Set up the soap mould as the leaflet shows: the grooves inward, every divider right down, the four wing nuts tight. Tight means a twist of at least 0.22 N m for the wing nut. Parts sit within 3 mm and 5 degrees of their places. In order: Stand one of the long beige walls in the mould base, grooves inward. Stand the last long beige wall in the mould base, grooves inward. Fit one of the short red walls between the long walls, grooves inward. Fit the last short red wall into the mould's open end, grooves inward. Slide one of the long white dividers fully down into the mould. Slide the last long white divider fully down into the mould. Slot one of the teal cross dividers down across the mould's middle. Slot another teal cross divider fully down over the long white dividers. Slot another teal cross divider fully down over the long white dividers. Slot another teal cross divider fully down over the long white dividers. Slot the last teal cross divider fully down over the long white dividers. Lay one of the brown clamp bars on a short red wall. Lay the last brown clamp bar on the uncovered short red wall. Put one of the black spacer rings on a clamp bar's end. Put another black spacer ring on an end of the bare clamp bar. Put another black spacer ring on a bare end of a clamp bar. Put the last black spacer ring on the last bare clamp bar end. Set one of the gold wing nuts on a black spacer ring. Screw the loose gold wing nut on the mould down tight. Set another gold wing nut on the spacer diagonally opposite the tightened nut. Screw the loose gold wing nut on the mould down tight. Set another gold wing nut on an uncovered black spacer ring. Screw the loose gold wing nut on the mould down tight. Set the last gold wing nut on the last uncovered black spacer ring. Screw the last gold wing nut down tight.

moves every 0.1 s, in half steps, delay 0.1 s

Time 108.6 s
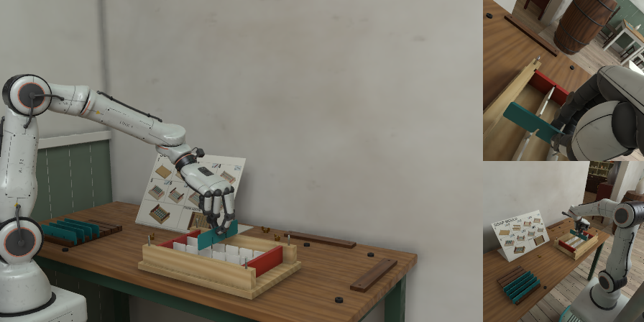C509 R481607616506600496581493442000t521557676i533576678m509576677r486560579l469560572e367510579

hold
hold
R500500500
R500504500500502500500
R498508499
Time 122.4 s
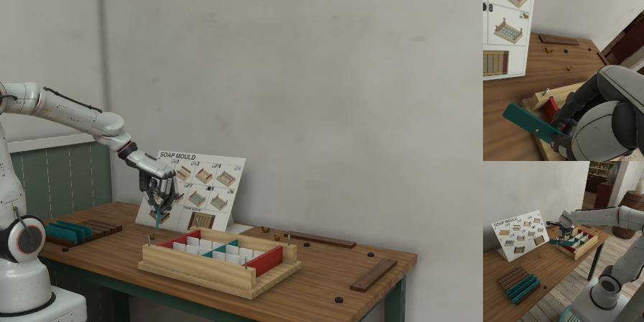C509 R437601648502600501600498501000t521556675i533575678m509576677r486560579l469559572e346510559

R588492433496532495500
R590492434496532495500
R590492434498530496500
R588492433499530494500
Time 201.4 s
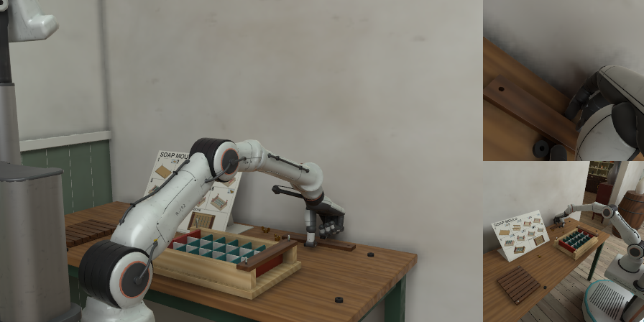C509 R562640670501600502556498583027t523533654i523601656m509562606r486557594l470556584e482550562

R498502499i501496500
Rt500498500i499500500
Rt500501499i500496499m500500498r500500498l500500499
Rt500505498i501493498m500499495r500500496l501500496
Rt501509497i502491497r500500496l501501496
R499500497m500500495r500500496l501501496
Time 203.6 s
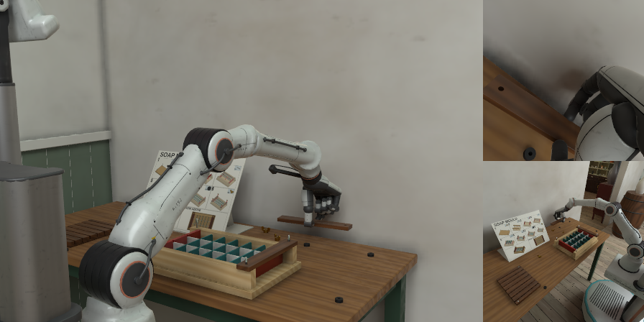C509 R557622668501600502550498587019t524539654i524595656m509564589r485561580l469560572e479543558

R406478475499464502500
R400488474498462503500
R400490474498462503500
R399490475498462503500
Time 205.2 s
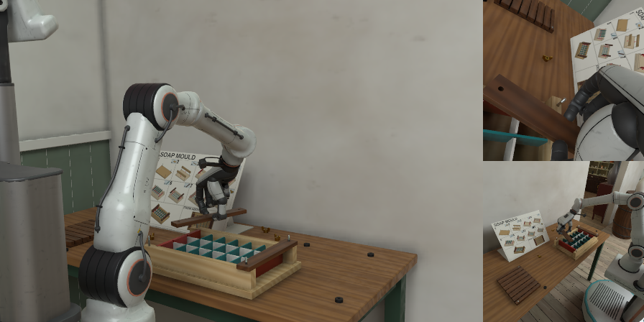C509 R469610647501600500439501579019t524539654i524595656m509564589r485561580l469560572e449516535

R402488475498462503500
R411488476496466502500
R425494480496472502500
R453508488498482503500
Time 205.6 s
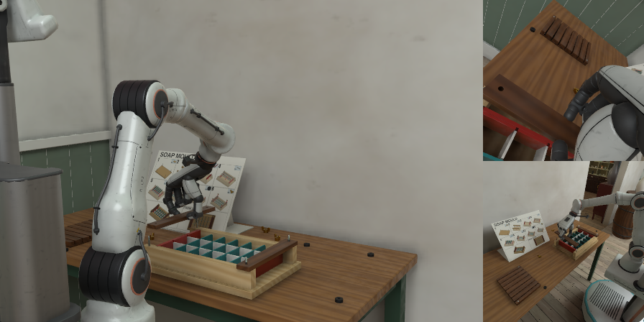C509 R450608642502600499421502561019t524539654i524595656m509564589r485561580l469560572e444515534

R477520492499490502500
R492518495
hold
hold
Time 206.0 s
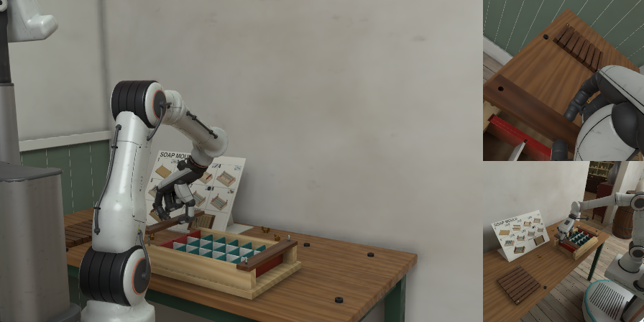C509 R447612641501600499418502557019t524539654i524595656m509564589r485561580l469560572e444515535

hold
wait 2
R502502497501500503500
R502506497502500504500
R502508497
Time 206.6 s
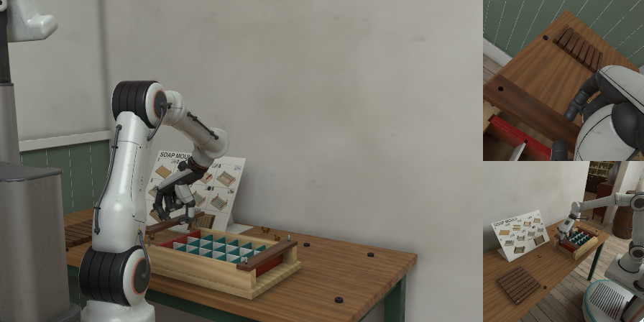C509 R447612641500600499418500558019t524539654i524595656m509564589r485561580l469560572e444515535

R500508496
R499508497
R501508498
R501508498
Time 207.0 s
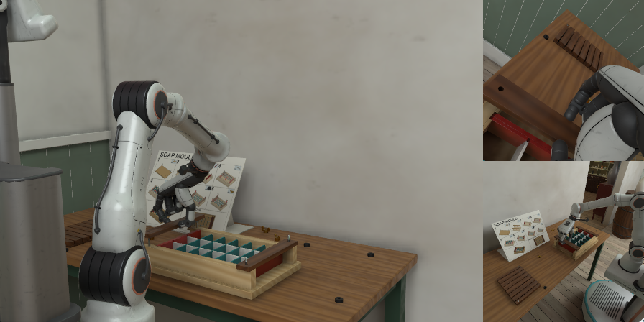C509 R447614641499600500418500558019t524539654i524595656m509564589r485561580l469560572e445515535

R499508497
R499508497
R502508497
R502510497
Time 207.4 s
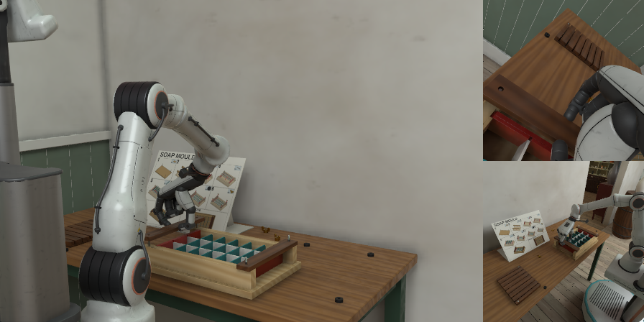C509 R447617641499600500418500558019t524539654i524595656m509564589r485561580l469560572e445515536

R499508497
R499504497
hold
hold
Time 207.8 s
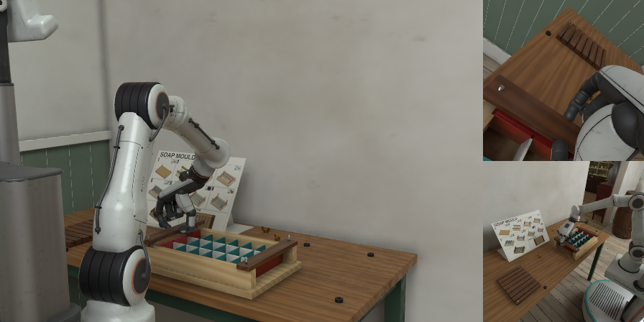C509 R447619641499600500418500557019t524539654i524595656m509564589r485561580l469560572e445516537

hold
hold
hold
R501496498
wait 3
R500506496
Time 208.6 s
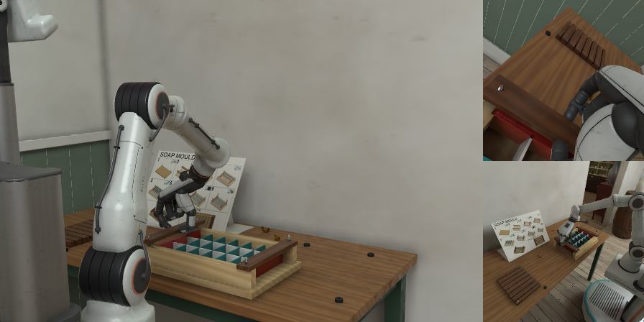C509 R447618641499600500418500558019t524539654i524595656m509564589r485561580l469560572e445516537

R500512496
R499514497
R499510497
hold
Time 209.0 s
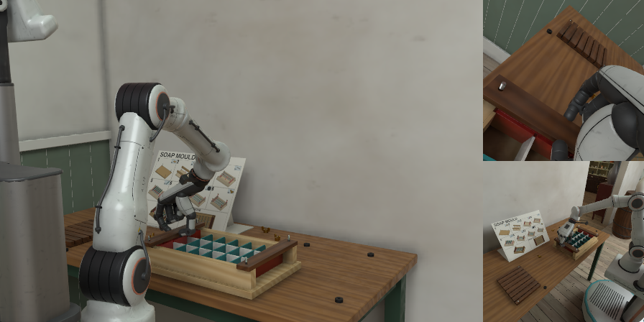C509 R447621641499600500418500558019t524539654i524595656m509564589r485561580l469560572e445516537

hold
hold
R501500498t500505498i501495498
Rt500499500i500499500
Ri500501500
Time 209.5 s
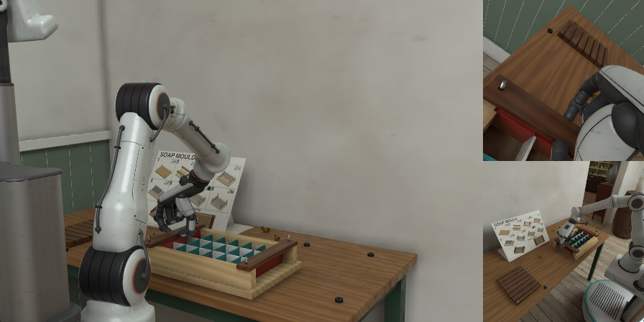C509 R447622641499600500418499558020t524539654i524595656m509564589r485561580l469560572e446516538

Rt500499500i500502500
Rt500498500i500502500
Rt500497500i500503500
Rt499496501i499504500
Rt499497500i499503500m500499502r500499501l500499501
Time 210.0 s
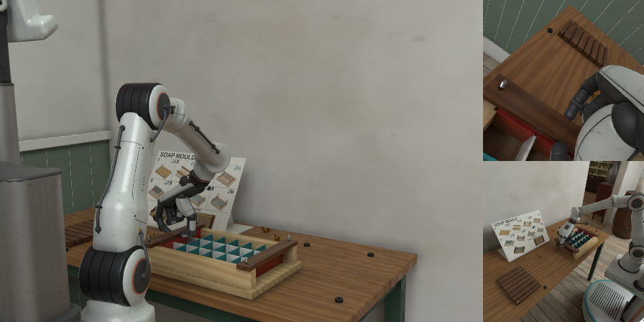C509 R447622641499600500418500558025t524535654i524598656m509564589r485561580l469560572e446516538

hold
Rm500499504r500499502l500499502
R500484496t501508500i501496500m500498515r500497513l502497512
R502462497t501508500m500499514l502497511
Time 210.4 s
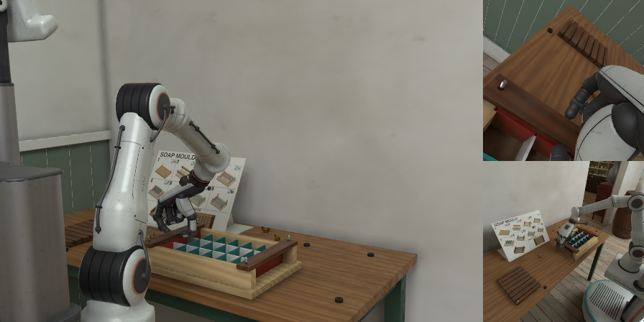C509 R447622641499600499418500557027t523533655i523600656m509563593r486560582l468558574e446516538

R512440500502504501500t501506500i501496500
R526426505501512503500i500496500
R545440508500522500500i500496500
R562474511500530500500t500501500i500496500
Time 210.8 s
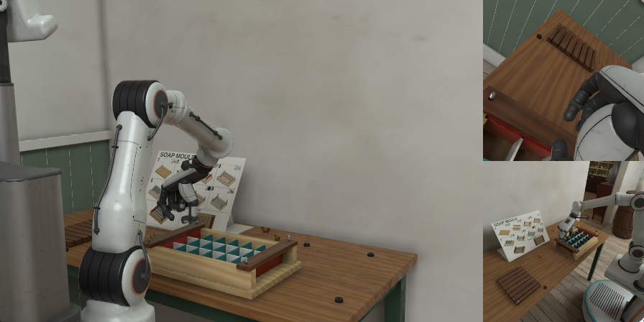C509 R451609642498600500422498563017t524540655i524595656m509562605r486557593l470556584e445515534

R573504512500534500500t500499500i500499500
R578516515500536500500t500503499i501496499m500500497r500500497l500500498
R578520515500538500500t500499500i500499500m500499500r500500501l501500500
R577520514501538498500t500503499i500496499m500500498r500500499l500500499
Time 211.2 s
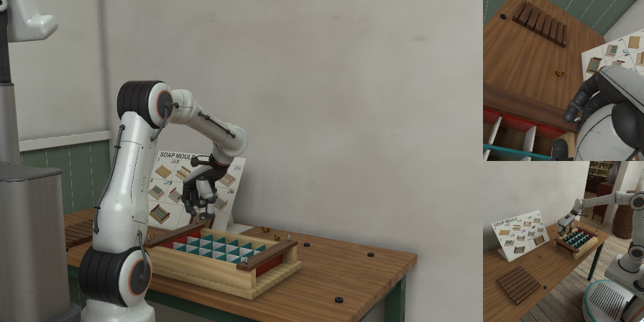C509 R467609645498600500441499581014t524542654i525591656m509562604r486557592l470556584e448515533

R577520514502538497500t500499501i499501501m500500502r500500502l500500501
R574520514502536497500i500501501l500500501
R577520514502536497500
R574520514502536497500
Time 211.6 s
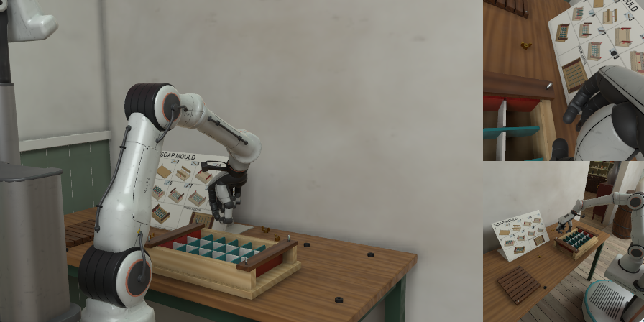C509 R486615650498600500469499595014t524541655i525592657m509562605r486557594l469555585e452517536

R577522514502538497500
R577520514502538497500
R576520516502536497500
R576520516502536497500
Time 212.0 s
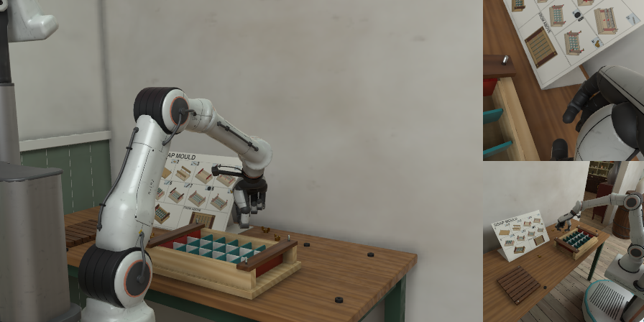C509 R503619654498600501497499600014t524541655i525592657m509562605r486557594l469555585e457519540

R574520514502538497500
R574520514502538497500
R576520516502536497500
R577522517502536497500
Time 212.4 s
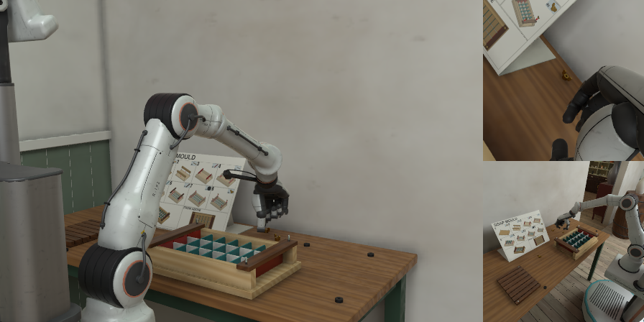C509 R517623657498600501521499598014t524541655i525592657m509562605r486557594l469555585e460522543

R576520516500536496500
R573518516500536496500
R575520517500538496500
R575520517500538496500
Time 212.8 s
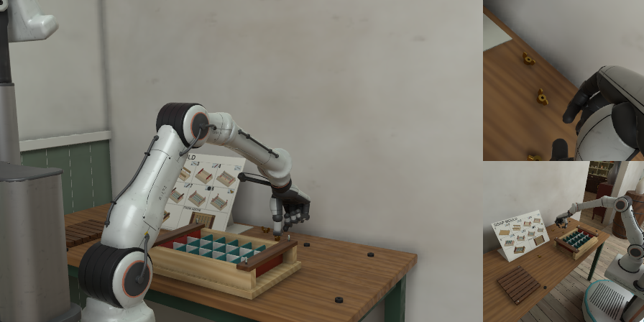C509 R536629661499600501551500586014t524541655i525592657m509562605r486557594l470555585e467530551

R571520515500534496500
R563516512500530496500
R548520510500524496500
R527524506500514496500
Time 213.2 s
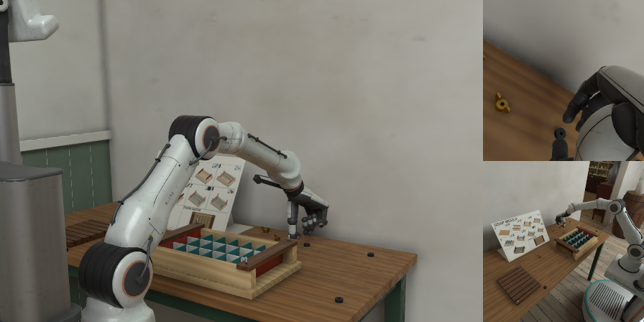C509 R549632664500600501568500574014t524541655i525592657m509562605r486557594l469555585e471536556

R511522502500506496500
R503512499
R500502500501500498500
hold
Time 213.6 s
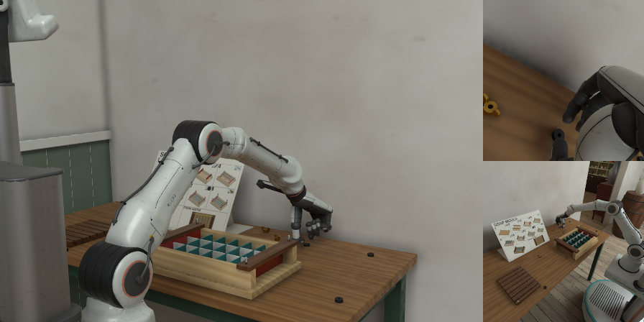C509 R551636665501600501571498570014t524541655i525592657m509562605r486557594l469555585e473539558

R499498497
R499504497
R498512499
R498516499
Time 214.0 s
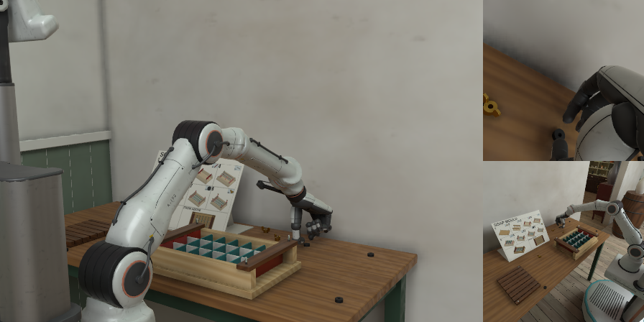C509 R551637665501600501571498570014t524541655i525592657m509562605r486557594l469555585e473539558

R498514499
R499508497
R499506497
R499504497
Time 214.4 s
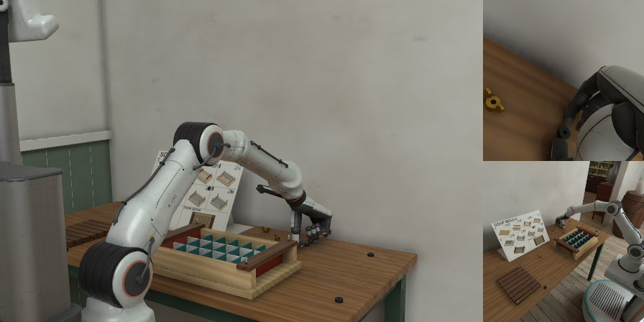C509 R551640665501600501571498570014t524541655i525592656m509562605r486557594l469555585e474540559

hold
Rt500503500i500497500
Rt500505500i500495500
hold
Rt500503500i500495500
Rt500502500i500495500
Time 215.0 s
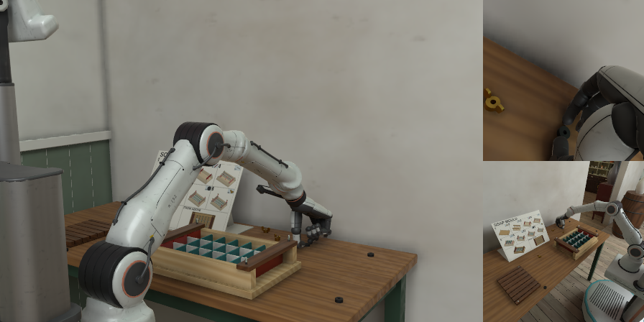C509 R551640665501600502571498570008t524545655i525588656m509562605r486557594l470555585e474540559

Rt500502500
Rt500503500i500496500
Rt500499500i500500501
Rt500502499i500497499m500500499r500500498l501500498
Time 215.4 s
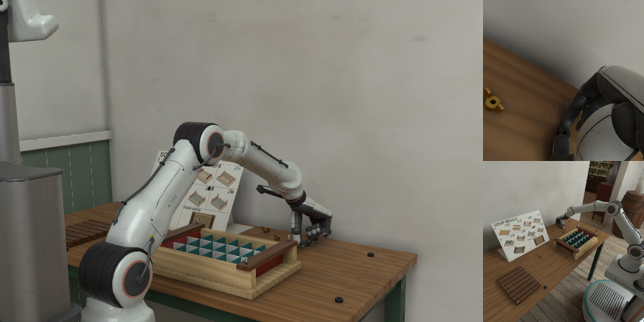C509 R551640665501600502571498570005t524547655i525584656m509562605r486557594l469555585e474540559

Rt501506497i501493497m500499495r500500496l501500496
Rt501509496i502491496r500500496
R499496497m500500495r500500496l501501496
R498486499t501510496i501491496m500500495r500500496l501501496
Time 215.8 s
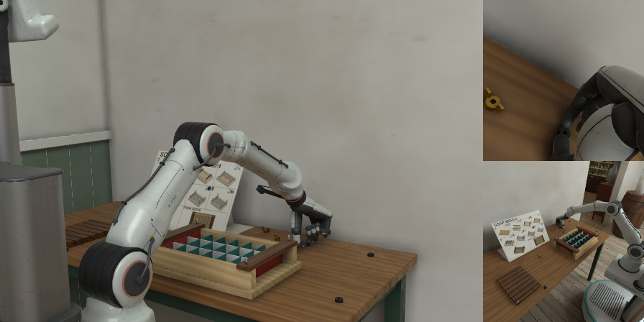C509 R551640665501600501571498570003t524548654i526583656m509561601r486557590l470556582e474540559

R498472499r500501496
R498464499t502511496m500500496r500501496l500501497
R501462498m500500496r500501496l500501497
R501466498
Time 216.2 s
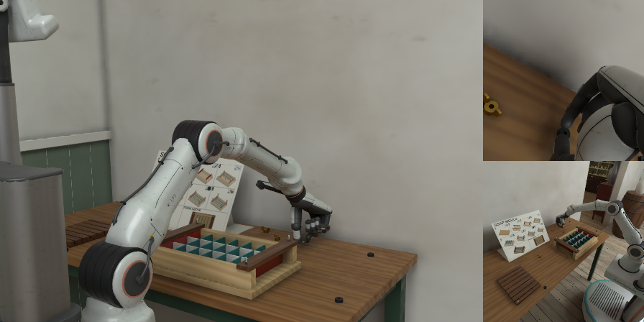C509 R551636665501600501571498570002t524548654i526582655m509561596r486557586l470557577e473538558

R501478498m500501496r500501496l500501497
hold
hold
Rm500502498r499502499l500501499
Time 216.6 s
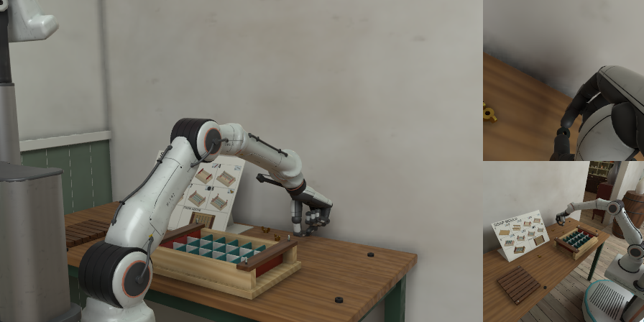C509 R551631665501600501571498570003t524548655i526582656m509562591r486558581l469558574e472537557

R494496498
R475492498
R454486497497498501500r500502499
R437480498497496501500
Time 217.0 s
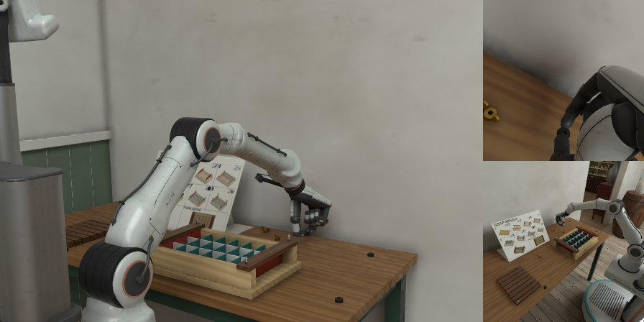C509 R549631665501600501571498570004t524548655i526582656m509564589r485560580l469559573e471536557

R427478498499496502500
R426478497499496502500
R426478497499496502500
R426478497498496503500
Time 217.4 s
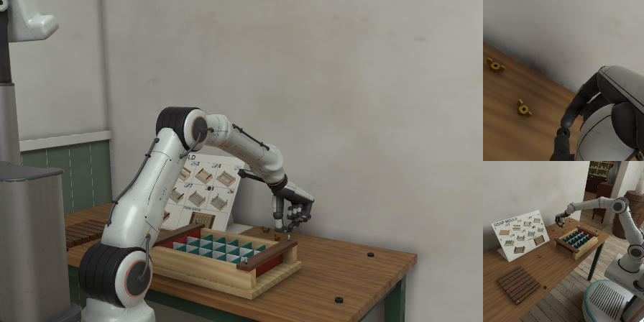C509 R535627665501600501569499572004t524548655i526582656m509564589r486561580l469559573e463529553

R424480496496494502500
R426480497
R426478497498496503500
R426478497498494503500
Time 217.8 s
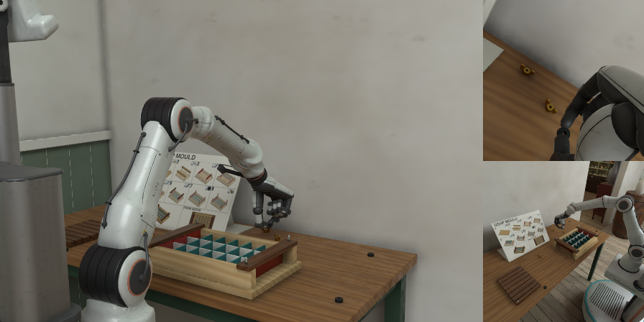C509 R518622664501600500567500575004t524548655i526582656m509564589r486561580l469559573e456524549

R426478497
R424478496498496503500
R426478497498494503500
R426480497
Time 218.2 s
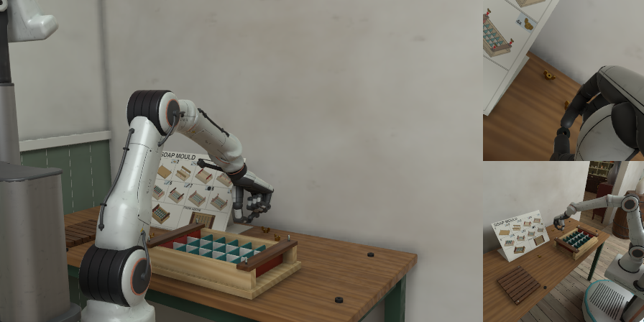C509 R502618664500600499564501577004t524548655i526582656m509564589r486561580l469559573e449520544

R426478497498496503500
R427480496498494503500
R426478497
R426478497498496503500t503511495i501492497
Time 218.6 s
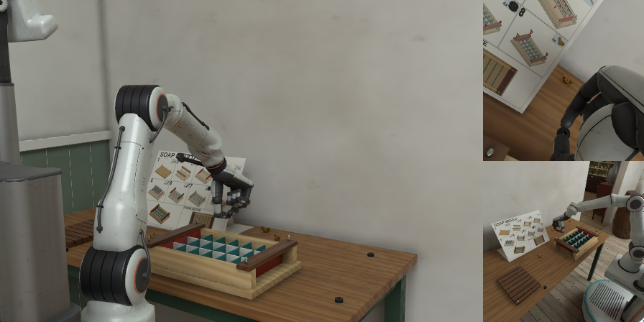C509 R485614663499600498561503579004t524548655i526582656m509564589r486561580l469559573e443517540

R428478497496496502500
R428480497496496502500
R433482497499494502500
R454500497
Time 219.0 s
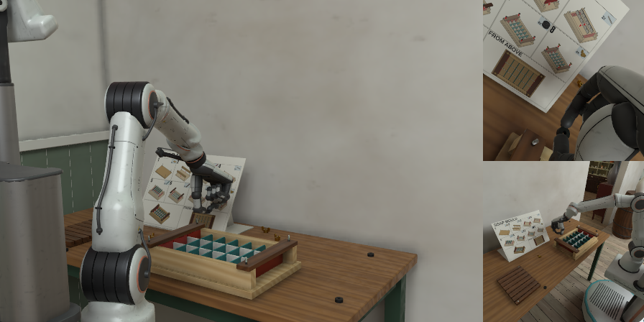C509 R469609662498600496559504580004t525548655i526582656m509564589r486561580l469559573e439515537

R476514496
R492516497
hold
hold
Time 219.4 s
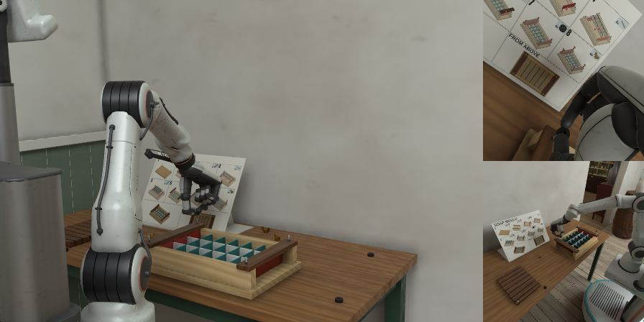C509 R462611662498600496558505581004t525548655i526582656m509564589r486561580l469559573e437515537

R502496497499500502500
hold
hold
R499500497
